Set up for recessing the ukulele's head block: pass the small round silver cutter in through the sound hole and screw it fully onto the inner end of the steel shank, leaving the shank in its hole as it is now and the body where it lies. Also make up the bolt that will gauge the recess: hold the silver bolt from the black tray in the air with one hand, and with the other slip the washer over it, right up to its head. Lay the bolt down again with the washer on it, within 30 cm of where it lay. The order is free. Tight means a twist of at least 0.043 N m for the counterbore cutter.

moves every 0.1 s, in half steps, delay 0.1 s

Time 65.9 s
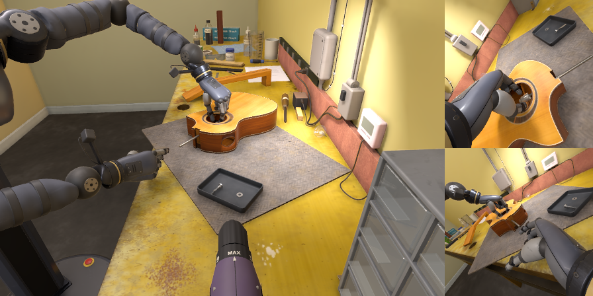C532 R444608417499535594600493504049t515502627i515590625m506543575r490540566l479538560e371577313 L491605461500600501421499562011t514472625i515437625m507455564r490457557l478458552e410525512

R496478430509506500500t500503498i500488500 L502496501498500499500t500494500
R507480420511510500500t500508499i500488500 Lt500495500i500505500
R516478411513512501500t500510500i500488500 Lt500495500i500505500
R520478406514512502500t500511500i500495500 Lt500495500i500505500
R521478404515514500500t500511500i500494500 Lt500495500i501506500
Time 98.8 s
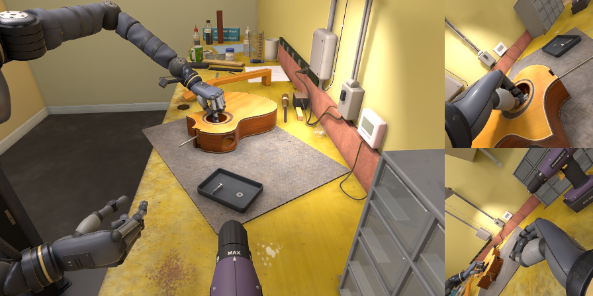C532 R457588342534500594594500466014t515526624i515567626m506543575r490541566l478539560e351561280 L491606462527594479426535558000t512458625i516448626m506456571r490459562l479461557e401530517

L504502502504500506500
L502498501507500510500e509474495
L500496500508498512500
R500500500 L500492500508498512500t502496499i500503499
R500500500 L497494501506500507500m500500501r500500501
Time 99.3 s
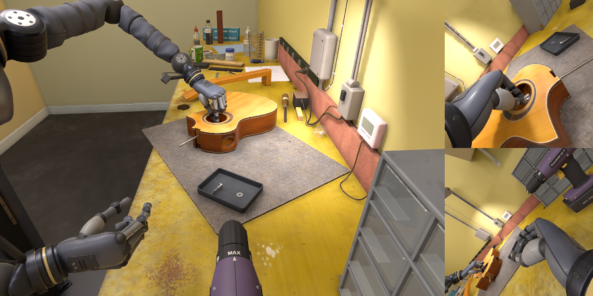C532 R458588342534500594594500466014t515526624i515567626m506543575r490541566l478539560e351561280 L491605462520597484424525560000t513459625i517449626m507456570r490459562l479461557e403524516

L499496502504500502500l500500501
R499500502
Li501504499
hold
hold
Lr500500501
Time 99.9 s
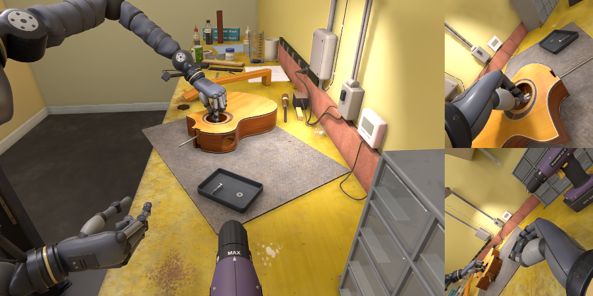C532 R458588342534500594594500466014t515526624i515567626m506543575r490541566l478539560e351561280 L491604462518597486424522561000t513459625i517448626m506457571r490459563l478461557e405521515

L501498498501500503500i500503499m500500501
L502498496505500509500
L504498495511500514500t502497498
L505498494513500519500t502497499i500502500l501500501
L507498494513500519500
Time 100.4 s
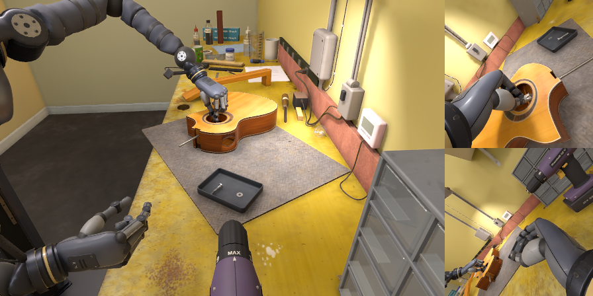C532 R458588342534500594594500466014t515526624i515567626m506543575r490541566l478539560e351561280 L491604462510599492422513562000t513460625i517449625m506457572r490459564l478461558e408518513

L506498496513500515500t502495498i501502499
L503498497508500510500i501503499m500500499r500500499l500500499e512502492
hold
Lm500500498
L500498500r500500499l500500499
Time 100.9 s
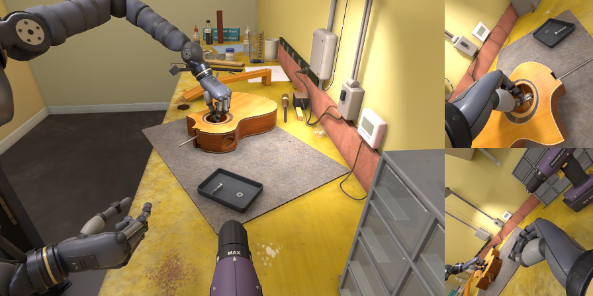C532 R458589342534500594594500466014t515526624i515567626m506543575r490541566l478539560e351561280 L492604461500600500422500562000t514459624i517448626m506456571r490459564l479461557e412518510

hold
hold
L498478499
L494456493
L476452470503500499500
L456464443
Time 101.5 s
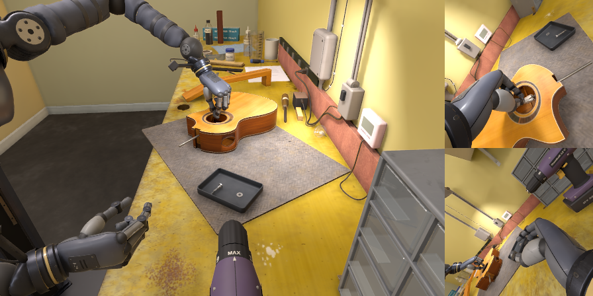C532 R458589342534500594594500466014t515526624i515567626m506543575r490541566l478539560e351561280 L491599461500600499422500562000t514459624i517448626m506456570r490460563l479461557e411515510

L442480424503498497500
L435496416503500497500
L432504412503500499500e510496493
L436504414503500499500
L438504417503500497500
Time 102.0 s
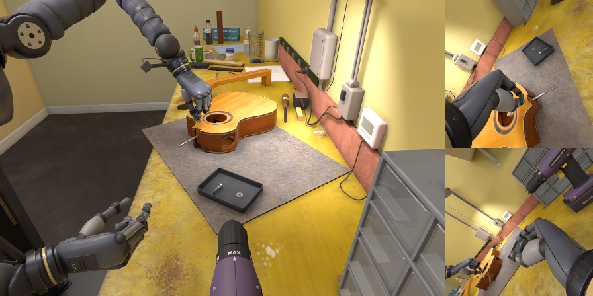C532 R458589342534500594594500466014t515526624i515567626m506543575r490541566l478539560e351561280 L475594441502600503422499562000t514459624i517448626m506456570r490460563l479461557e411505507

L443510426503498497500t501497499i500503499
L457528444502498496500
L473548464
L486556483i501502499
L497554497
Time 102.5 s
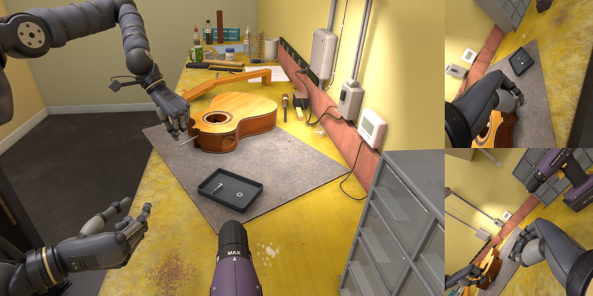C532 R458589342534500594594500466014t515526624i515567626m506543575r490541566l478539560e351561280 L462600423504600506421500561000t513459624i517448626m506456570r490460563l479461557e416526509

L505536509
L512514517
L517502521
L518502523
L519502526
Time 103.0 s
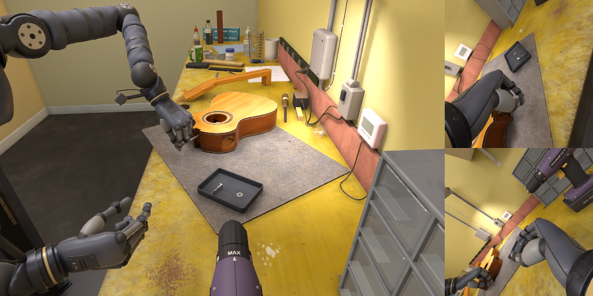C532 R458588342534500594594500466014t515526624i515567626m506543575r490541566l478539560e351561280 L464608426504600506421500562000t514459624i518448625m506456570r490460563l479461557e416530509

L519500526
L519500526
L516500523
L509500513
hold
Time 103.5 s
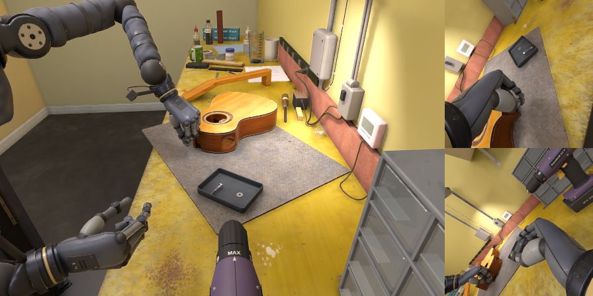C532 R458588342534500594594500466014t515526624i515567626m506543575r490541566l478539560e351561280 L469609432504600505421500562000t514459624i518448625m506456570r490460563l479461557e416523509

hold
L492490490503502499500t500498499i500501500
L482476477503502497500t500503500i499496501m500500502r500500501l500500501
L482458466510502492500t501509500i499491501m500500503r500500502l500500502
L490448458515500487500t501511500i499490500m500500504
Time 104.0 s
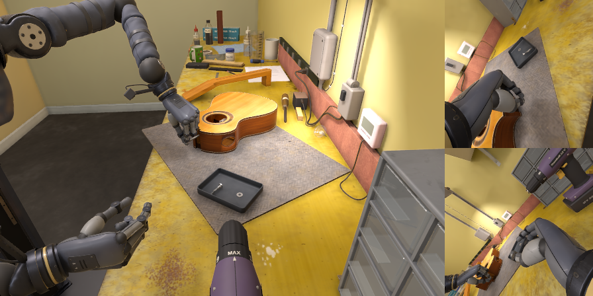C532 R458589342534500594594500466014t515526624i515567626m506543575r490541566l478539560e351561280 L468606431505600507422500562000t514460624i517447626m506457571r490460563l479461557e416523509

L509462451515500485500t501508500i499493499r500500502l500500502e515628485
L528486442515502487500t500503500e529660460
L540500435514502489500i499499500e542648431
L547502425515502487500
L550504417514502484500
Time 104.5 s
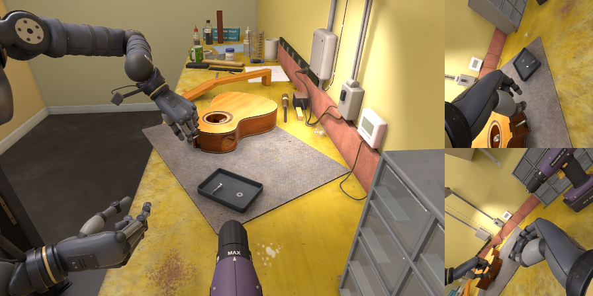C532 R458589342534500594594500466014t515526624i515567626m506543575r490541566l478539560e351561280 L472599417518596520422501563007t515469624i516437625m507457575r490460566l478461559e422554500

L551506416514502484500
L549508419514502484500t500499500
L546510426514502484500
L541516437512502488500
L529524454509502491500
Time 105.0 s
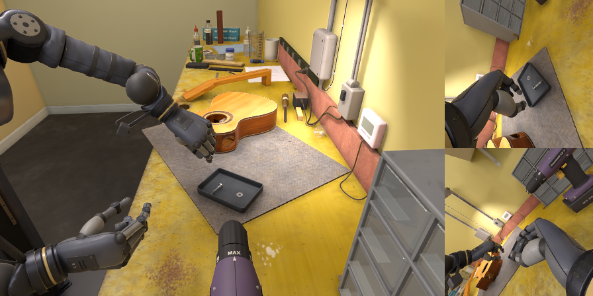C532 R458588342534500594594500466014t515526624i515567626m506543575r490541566l478539560e350561280 L486600395531590532424503565007t515469624i516437626m507457575r490460566l478461560e433574472

L519534471503502493500
L508544486
L502546496501500498500
L500540500
L502530501
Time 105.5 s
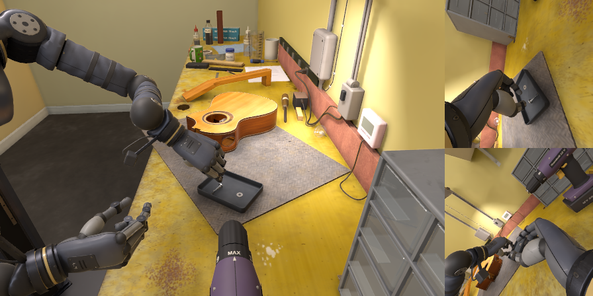C532 R458589342534500594594500466014t515526624i515567626m506543575r490541566l478539560e351561280 L491609388536586536425504566007t515468624i516437626m507457575r490460566l478461560e433578463

L499516502
hold
hold
hold
hold
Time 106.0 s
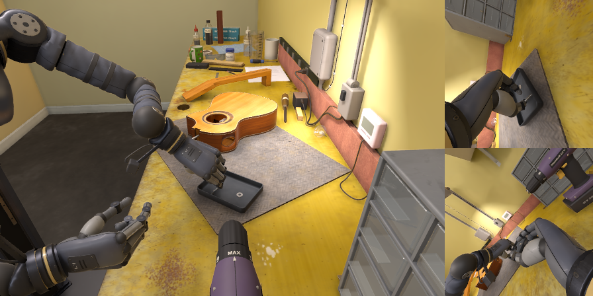C532 R458588342534500594594500466014t515526624i515567626m506543575r490541566l478539560e351561280 L491613388536586536425504566007t515468624i516437626m507457575r490460566l478461560e432580464

hold
L500506500
L500514500
L498516499498500499500
L498516499
L498516499
L497514501
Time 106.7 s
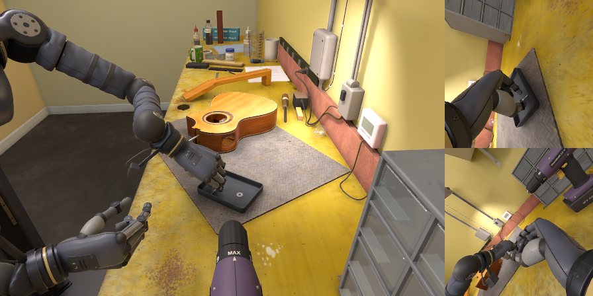C532 R458589342534500594594500466014t515526624i515567626m506543575r490541566l478539560e351561280 L491617388536586535425505566007t515468624i516437626m507457575r490460566l478461560e431581464

L500508500
L500504500t501500501
Le503494503
hold
Lt503501501
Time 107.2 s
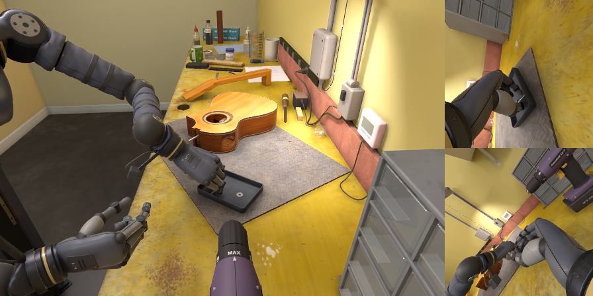C532 R458588342534500594594500466014t515526624i515567626m506543575r490541566l478539560e351561280 L491618388536586535425505566006t513468624i516437626m507457575r490460566l478461560e431581464

Lt502496500i500504500
Lt502494500i500505500
Li500505500
Lt502494500i501505500
Lt502494500i501505500
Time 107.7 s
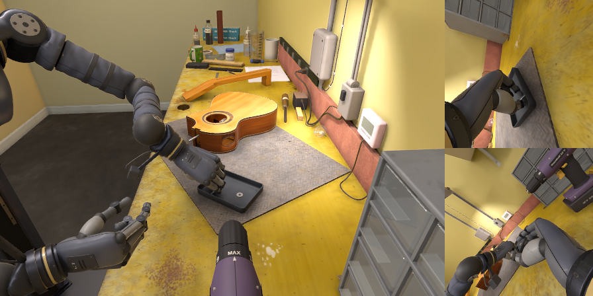C532 R458588342534500594594500466014t515526624i515567626m506543575r490541566l478539560e351561280 L491618388536586535425505566000t513464625i516441626m507457575r490460566l478461560e431581464

Lt502494500i501506500
Lt502495498i501506498m500500499
Lt502491497i501510497m500500497r500500498l501500498
Lt502490496i501510496r500500497
Li502510497m500500497l501500497
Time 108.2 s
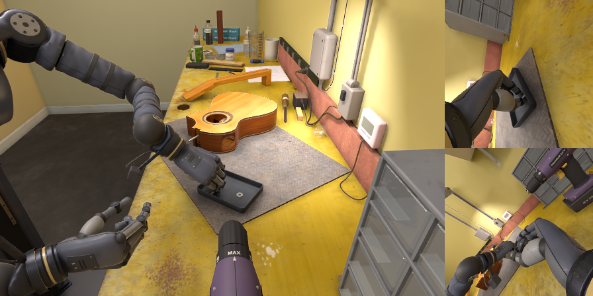C532 R458588342534500594594500466014t515526624i515567626m506543575r490541566l478539560e351561280 L491618388537586535425505566000t514460625i516445626m507456573r490460565l479461559e431581464

Lm500500497r500500497
Lm500500497r500500497l501500498
Li502510496m500500497l500500498
Lm500500497r499500497l500500498
L499504502
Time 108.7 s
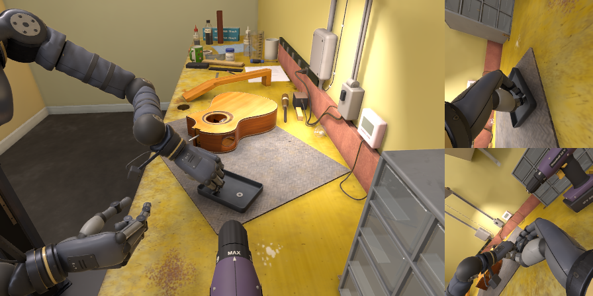C532 R458588342534500594594500466014t515526624i515567626m506543575r490541566l478539560e351561280 L491618388537586535425505566000t514459624i517446626m507456569r491460561l479461555e431581464

L499494502t502493498i501509497m500500497r500499497l500499498
L499484502
L500474500m500499498
L500476500t501494498i500505498m500499500r499499500
L500484500t501497499m500500502r499499501l500500501
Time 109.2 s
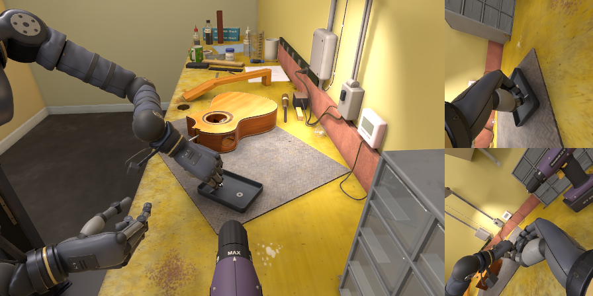C532 R458589342534500594594500466014t515526624i515567626m506543575r490541566l478539560e351561280 L491615388536586535425505566000t515458624i517449625m507456565r491459557l479460553e432580464

Lt501496499i501504499r500500502
Lt501495498i501506498r500500501
Lt501494498i501507498
Lt502493498i501507498m500500499r500499499l500499499
Lt502492497i501508497m500499498r500499498l500499498
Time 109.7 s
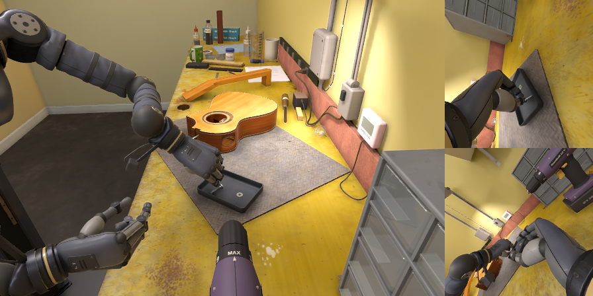C532 R458588342534500594594500466014t515526624i515567626m506543575r490541566l478539560e351561280 L491613388536586535425505566000t514458624i517448625m507456566r490459559l478460554e432579464

L500500500t501496499i500504499
Lm499500500r499500500l501500500
Lt501497499i501503499m500501502r500500502l501501502
Lt501496499
L500498500496502505500t501499499i500500499m500500503r500500502
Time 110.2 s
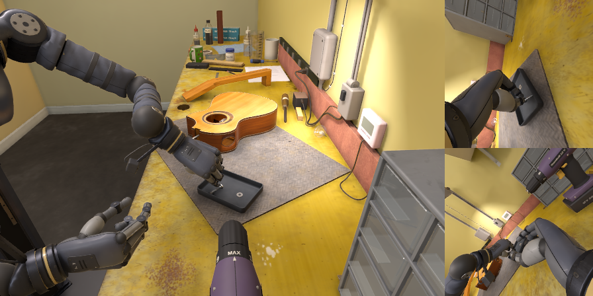C532 R458589342534500594594500466014t515526624i515567626m506543575r490541566l478539560e351561280 L491613388536586535425505566000t514459624i516448626m506456566r490458558l478459553e432579464

L501496503491506509500t501506500i499494500m500500505r500501504l501501503
L503494503489512515500t501511500i499489500m500500506l500501504
L505494504485516519500t501511500i499489500m500500505r500500504l500500503
L506492505482518520500i499492500r500500502l500500502
L505492504481518522500t500503500r500500502l500500502
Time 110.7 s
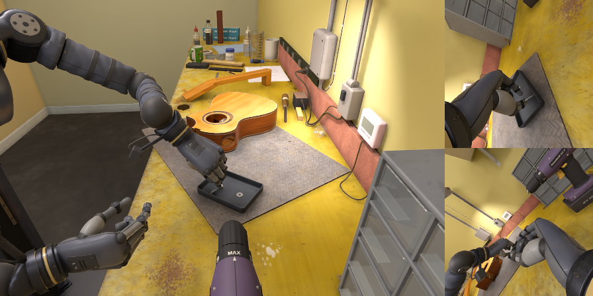C532 R458588342534500594594500466014t515526624i515567626m506543575r490541566l478539560e351561280 L492612388529592525430503571005t515468624i516439625m506456573r490459563l478460557e432577468

L505492504480518524500m500500501
L505490504479518523500r500501501
L505490504479518521500r500501501
L505494504483516519500
L504496502486512516500
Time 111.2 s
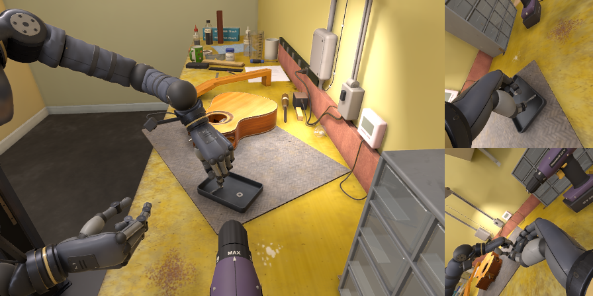C532 R458588342534500594594500466014t515526624i515567626m506543575r490541566l478539560e351561280 L492610388511599504443503582010t515471624i515435625m506456574r490460565l478460559e433572475

L504496502491508511500
L502498501495504506500
hold
hold
hold
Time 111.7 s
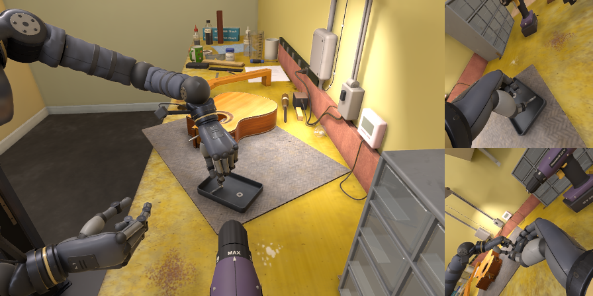C532 R458588342534500594594500466014t515526624i515567626m506543575r490541566l478539560e351561280 L493610388502600496448505585010t515471624i515435625m506456574r490460566l478460559e433571475

Lt500503501i499496501
Lt500514503i499483503
Lt500528502i499470501
Lt500534499i500466497
Lt500527496i501476495
hold
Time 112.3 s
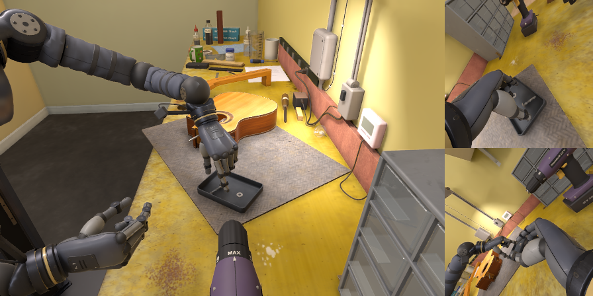C532 R458589342534500594594500466014t515526624i515567626m506543575r490541566l478539560e351561280 L493610388502600496448505585059t515502626i514401626m506456574r490460566l478460559e433571475

Li501496499
hold
hold
hold
Lt500494502i499502501
Lt500485501i499510501
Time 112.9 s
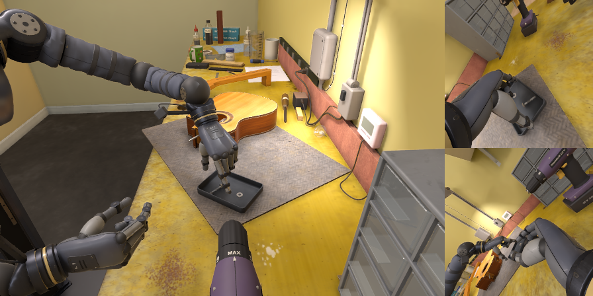C532 R458589342534500594594500466014t515526624i515567626m506543575r490541566l478539560e351561280 L493610388502600496448505585071t515512623i515394624m506456574r490460566l478460559e433571475

Lt501485499i500512501
Lt500490498i500512499
Lt500493493i500512490
Lt501490487i501514483
Lt501490485i501511485
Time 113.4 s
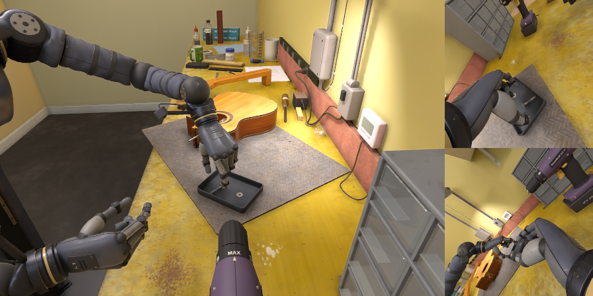C532 R458589342534500594594500466014t515526624i515567626m506543575r490541566l478539560e351561280 L493610388502600496448505585042t515493620i515416620m506456574r490460566l478460559e433571475

Lt501489489i501510492
Lt501488494i501510498
Li502512500
Lt501490499i501508500
Li501505500
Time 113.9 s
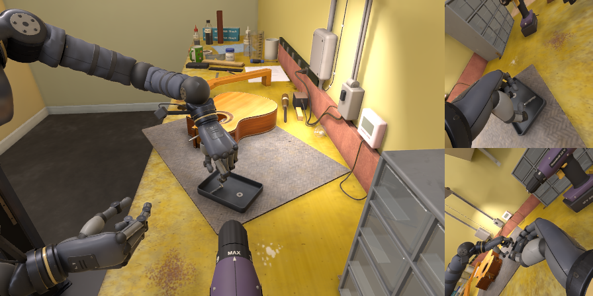C532 R458589342534500594594500466014t515526624i515567626m506543575r490541566l478539560e351561280 L493610388502600496448505585016t517475606i517433608m506456574r490460566l478460559e433571475

Li500503499
Lt500501500
Lt500503500i501505499m500500498r500500499l501500499
Lt500498500i500501500m500501500r500500501l501501500
Lt500499500i500501500r499500500
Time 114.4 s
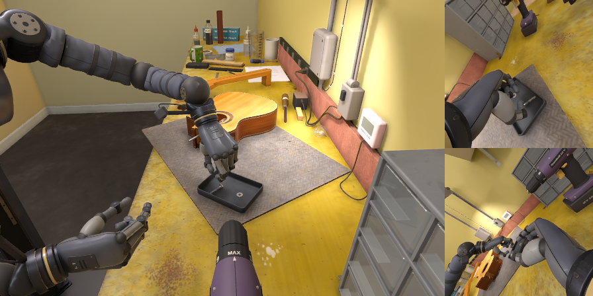C532 R458589342534500594594500466014t515526624i515567626m506543575r490541566l478539560e351561280 L493610388502600496448505585009t517472606i518439607m506456573r490460565l479460559e433571475

Li499499501m500500501r500500501l500500501
Lt500500499i500501500
Lt500497499i500503499m500500498r500500498l500499498
Lt500499500i500500499m499500500r500500499l501500500
Lt500499501i500498501m500500501r500500501l500501500
Li500498501r500500501l500500501
hold
L500504500
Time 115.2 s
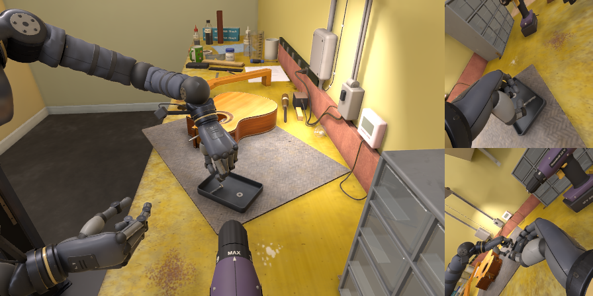C532 R458589342534500594594500466014t515526624i515567626m506543575r490541566l478539560e351561280 L493610388502600496448505585006t517469606i518438608m506457574r490460566l479461559e433571475

L499512502
L497518501
L498518499
L500518500
L500518500
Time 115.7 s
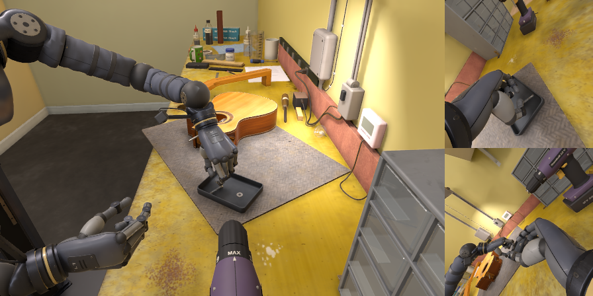C532 R458589342534500594594500466014t515526624i515567626m506543575r490541566l478539560e351561280 L492613389502600496448504585006t517469607i518438608m506457575r490460566l479461560e432572475

L498518499
L498516499501502498500
L500510500
L500504500500500500500
hold
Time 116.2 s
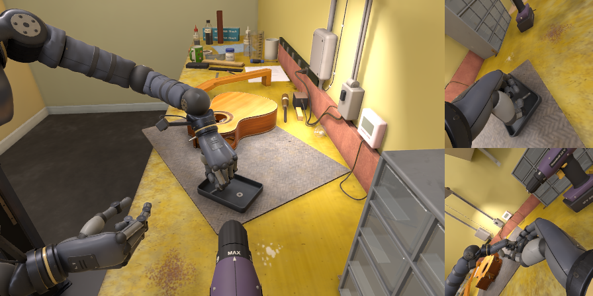C532 R458589342534500594594500466014t515526624i515567626m506543575r490541566l478539560e351561280 L492617389503600496449505586006t517469607i518438608m506457575r490460566l479461560e432573475

hold
hold
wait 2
L501500498500506500500
L503502497500512500500
L504504495500514500500
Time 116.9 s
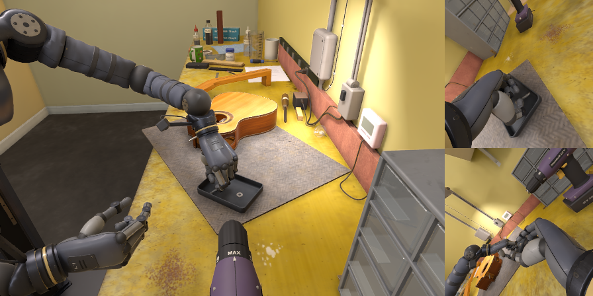C532 R458588342534500594594500466014t515526624i515567626m506543575r490541566l478539560e351561280 L492618388502600496451504587006t517469607i518438608m506457575r490460566l479461560e432573474

L504506495500514500500
L503508499500510500500
L502508501
L500508500
L498510499
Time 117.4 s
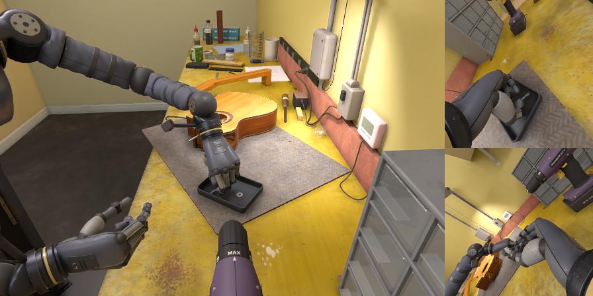C532 R458589342534500594594500466014t515526624i515567626m506543575r490541566l478539560e351561280 L493620388502600496459504591006t517469607i518438608m506457575r490460566l479461560e433574472

L500510500
L500510500
L500510500
L500510500
hold
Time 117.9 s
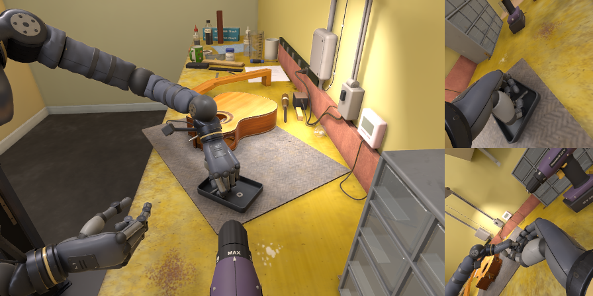C532 R458589342534500594594500466014t515526624i515567626m506543575r490541566l478539560e351561280 L493622388502600496459504591006t517469607i518438608m506457575r490460566l479461560e432575472

hold
hold
L500502500
L500504500t500496500i500504500
Lt500495500i500505500
Li500505500
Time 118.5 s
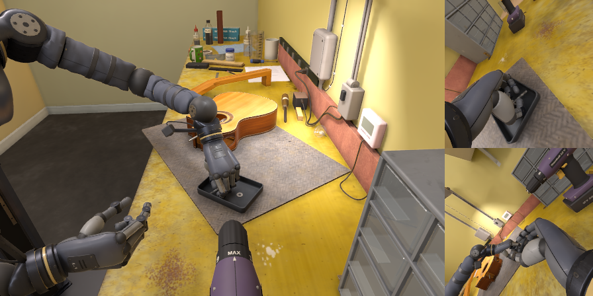C532 R458588342534500594594500466014t515526624i515567626m506543575r490541566l478539560e351561280 L493623388502600496459505591003t517467606i518440608m507457575r490460566l479461560e432575472

Li500505500
Li500505500
Lt500499500i500505500
Lt500502499i500501499m500500499
Lt501499498i501502498m500500497r500500498l500500498
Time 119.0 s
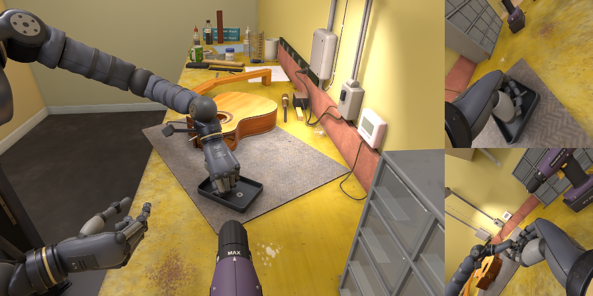C532 R458588342534500594594500466014t515526624i515567626m506543575r490541566l478539560e351561280 L493623387502600496459505591000t517464606i519446608m507457575r490460566l479461560e432575471

Lt501497498r500500497l501500497
Lt501496499i501503499m500500497r500500497
Lm500500497r500500497l501499497
Lm500500497r500500497
Lt500497499i500503499m500500497r500500497l500500498
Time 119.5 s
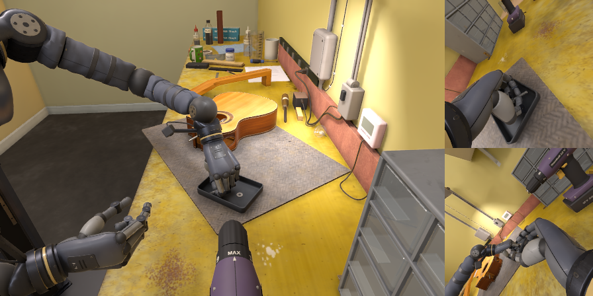C532 R458588342534500594594500466014t515526624i515567626m506543575r490541566l478539560e351561280 L493623388502600496459505591000t518463605i520447607m507457569r490460562l479460555e432575471

Lm500500497r500500497l500500498
Lm500500497l500500498
L499500502i500503499m500500497r500499497l500499498
L499490502
L500478500t501496499m500499498l500499498
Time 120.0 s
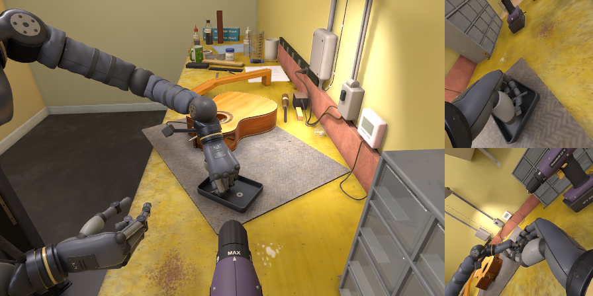C532 R458588342534500594594500466014t515526624i515567626m506543575r490541566l478539560e351561280 L493623388502600496459504591000t518463605i519447607m507456565r490460558l479459553e432575472

L501470498
L498470499i501504498m500499498r500499499
L500472500
L501476498
L500486500r499498499
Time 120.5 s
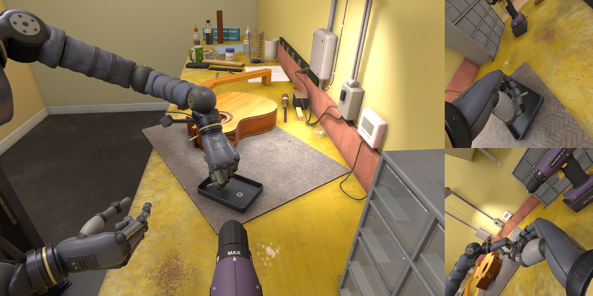C532 R458588342534500594594500466014t515526624i515567626m506543575r490541566l478539560e351561280 L493616388502600496459505591000t518463606i519447608m507455563r490458556l478459551e433573473

hold
L500498500
hold
L500496500
L500478500
L498458499497500501500
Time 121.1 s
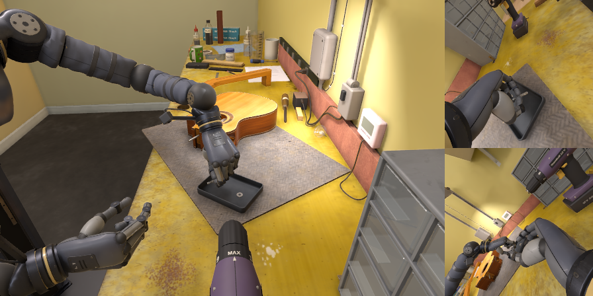C532 R458589342534500594594500466014t515526624i515567626m506543575r490541566l478539560e351561280 L493614388502600496459504591000t518463606i519447608m507455563r490457556l478458551e433572473

L493452497490494508500e504484511
L487456494482488516500e500488515
L487466494476486520500
L485476493473484521500
L484480491473484521500
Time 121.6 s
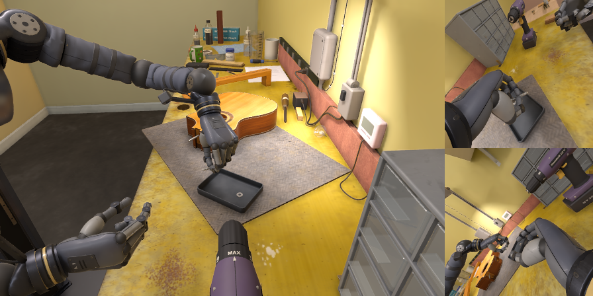C532 R458589342534500594594500466014t515526624i515567626m506543575r490541566l478539560e351561280 L490602386489597478448513585000t518463606i519447608m507455563r490457556l478458551e433570477

L484482493474484519500
L485482493474484519500
L485482493476486520500
L484484493475486522500
L484484493473484521500
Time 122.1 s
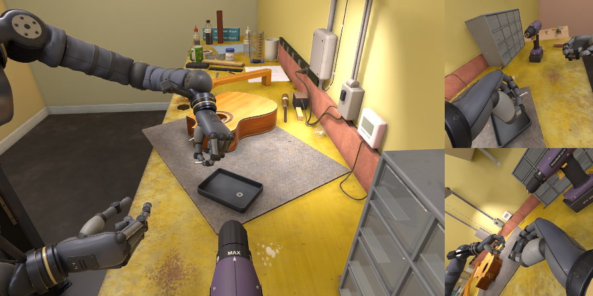C532 R458588342534500594594500466014t515526624i515567626m506543575r490541566l478539560e351561280 L486597383478587456435521573000t518463606i519447608m507455563r490457556l478458551e429572480

L484484493474484519500
L484484493474484519500
L483484490474484519500
R501500503 L483484490473484521500
R506498520503502497500 L482484492473486521500
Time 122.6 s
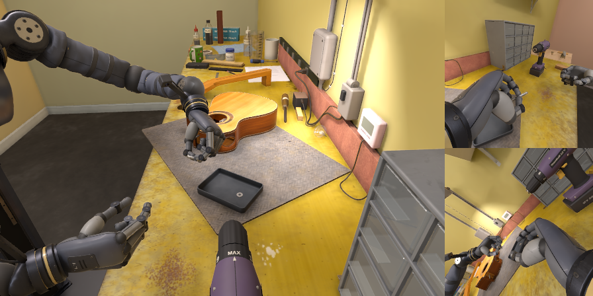C532 R458588342534500594594500466014t515526624i515567626m506543575r490541566l478539560e351561280 L481592380472568432421523556000t518463606i519447608m507455563r490457556l478458551e423576484

R511498538509502495500 L482486492476486520500
R516496553512502492500 L484486493476484520500
R519494559512502492500 L482486492474484519500
R519496561512502492500 L482486492473484521500
R518496558512504492500 L481486489473484521500
